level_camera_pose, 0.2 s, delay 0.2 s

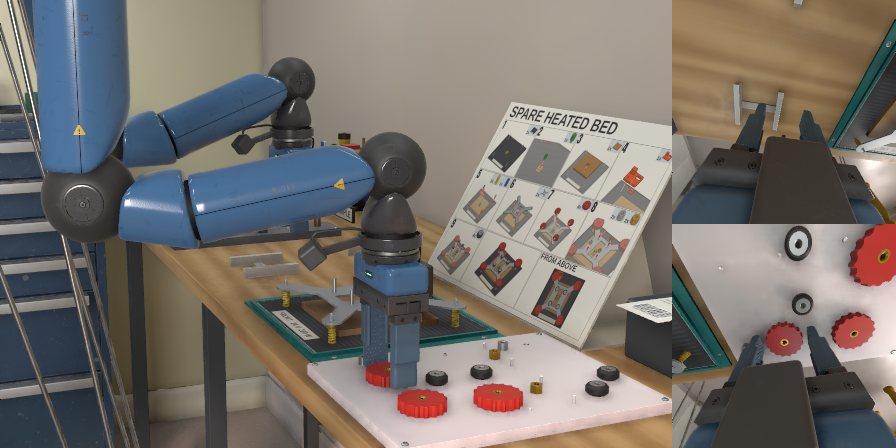R 58 387 1089, 0 100 0, 37 0 -93, 64. L -70 331 1607, 0 100 0, 37 0 -93, 50. Base. Camera 405, 0 20 98, 100 0 0
R515597522500600500537500407064 L483583652500600500537500407050 B500500500

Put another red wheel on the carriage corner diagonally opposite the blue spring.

R515597522500600500537500407010
